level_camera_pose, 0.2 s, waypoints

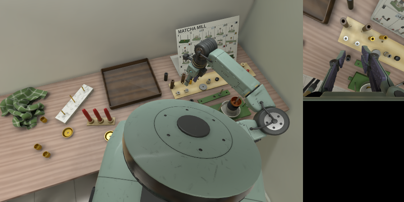R 196 802 594, -8 99 9, 73 0 68, 41. Base. Camera 941, -1 86 51, 100 1 0
R549700398492599509573500568041 B500500500

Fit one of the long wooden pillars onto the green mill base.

R537704404490599511573500568041
